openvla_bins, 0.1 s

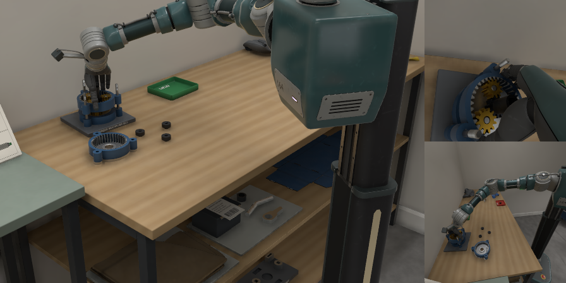R -352 -124 1690, 2 91 40, -23 -39 89, 96, tips 15 -9 123, 21 112 119, 4 113 121, -13 109 121, -29 106 100. Base. Camera 731, 1 -89 -45

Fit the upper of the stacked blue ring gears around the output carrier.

128 130 129 128 128 128 242 128 128 128 128 128 128 128 128 128 128 128 128 128 128 128 128 128 128
